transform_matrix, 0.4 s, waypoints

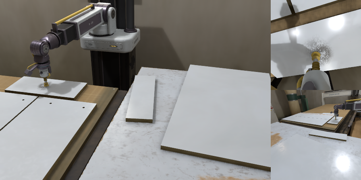R 617 -89 23, 0 0 -100, 0 -100 0, 0. Camera 1667 613 621, -86 -21 -47, -23 97 0
matrix: 1.000 0.001 -0.001 0.617 0.001 -1.000 0.002 -0.089 -0.001 -0.002 -1.000 0.023; gripper: 0.000

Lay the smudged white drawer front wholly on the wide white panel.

matrix: 1.000 0.000 0.000 0.617 0.000 -1.000 0.000 -0.089 0.000 0.000 -1.000 0.015
